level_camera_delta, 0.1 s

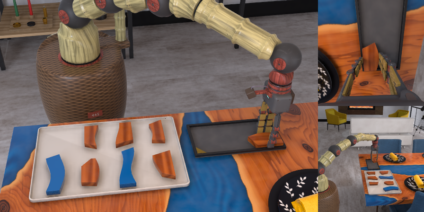R 342 857 954, -1 100 0, -13 0 99, 56. Base. Camera 1678, 0 62 79, 100 -1 0

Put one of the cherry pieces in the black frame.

R500500500500500500513 B500500500
